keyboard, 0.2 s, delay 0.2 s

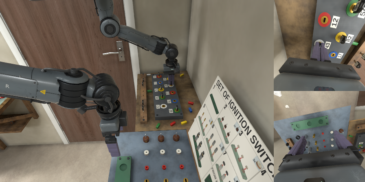R -113 467 369, 0 100 0, 2 0 100, 94. L 154 625 912, 0 100 0, -100 0 2, 6. Base. Camera 652, -6 59 80, 99 10 0

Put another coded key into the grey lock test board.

L> z15
